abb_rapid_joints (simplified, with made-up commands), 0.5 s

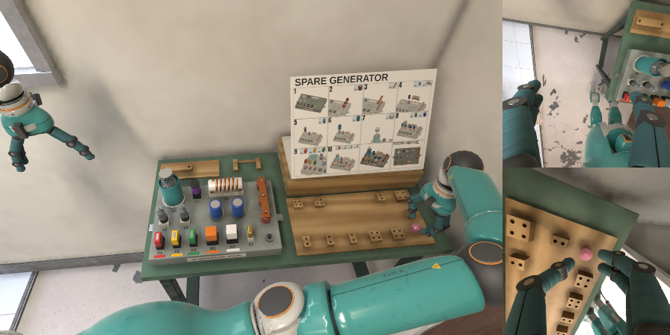R joints 88 125 -86 78 -62 75 -46, 321 -698 876, 0 0 -100, -95 -31 0, 34, tips 0 -26 145, 12 25 146, -12 25 147. L joints 147 71 -84 85 -62 109 -40, 507 216 1110, 0 0 -100, 0 -100 0, 126, tips 0 75 145, 12 -74 147, -12 -74 147. Torso joints 362. Base. Camera -43 -159 1621, 65 -10 -75, -17 -99 -1
T_ROB_R: MoveAbsJ [88.4,124.7,-86.1,78.2,-61.7,75.3,-46.0], v10, fine, tool0;
T_ROB_R: g_MoveTo 33.5;
T_ROB_R: Set_thumb [0.0,-25.7,145.3];
T_ROB_R: Set_index [11.5,25.0,146.4];
T_ROB_R: Set_middle [-11.5,24.8,146.5];
T_ROB_L: MoveAbsJ [146.6,70.7,-84.0,84.8,-62.1,109.2,-40.4], v10, fine, tool0;
T_ROB_L: g_MoveTo 126.1;
T_ROB_L: Set_thumb [0.0,75.1,145.4];
T_ROB_L: Set_index [11.5,-74.0,146.6];
T_ROB_L: Set_middle [-11.5,-74.0,146.6];
Set_torso [362.3];
Set_base [0.0,0.0,0.0];

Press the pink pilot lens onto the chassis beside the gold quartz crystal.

T_ROB_R: MoveAbsJ [87.9,123.5,-87.6,77.6,-60.7,73.5,-47.0], v20, fine, tool0;
T_ROB_R: g_MoveTo 25.6;
T_ROB_R: Set_thumb [0.0,-22.5,145.3];
T_ROB_R: Set_index [11.5,22.9,146.4];
T_ROB_R: Set_middle [-11.5,22.6,146.5];
Set_base [0.1,-0.1,0.0];
